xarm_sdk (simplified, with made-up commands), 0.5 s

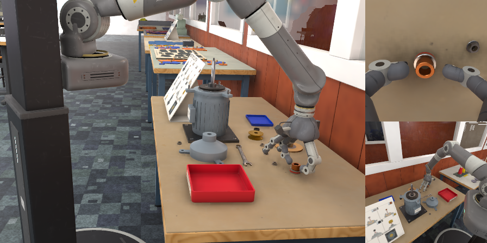R 583 -410 18, 0 0 -100, 22 98 0, 46, tips 0 -36 158, 30 124 157, 0 33 160, -30 123 158. Base. Camera -317 -1035 488, 55 77 -31, 82 -57 4
arm.set_servo_cartesian([582.5, -410.5, 18.2, 179.8, 0.0, 167.5])
arm.set_gripper_position(255)
arm.move_thumb(0.0, -35.7, 158.2)
arm.move_index(30.3, 124.2, 156.8)
arm.move_middle(0.0, 33.3, 160.0)
arm.move_ring(-30.3, 123.4, 158.2)
base.move(0.0, 0.0, 0.0)

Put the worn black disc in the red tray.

arm.set_servo_cartesian([595.6, -380.3, 106.7, 179.8, 0.0, 167.5])
arm.set_gripper_position(230)
arm.move_thumb(0.0, -33.5, 158.2)
arm.move_index(30.3, 125.3, 156.8)
arm.move_middle(0.0, 31.1, 160.1)
arm.move_ring(-30.3, 124.9, 157.5)
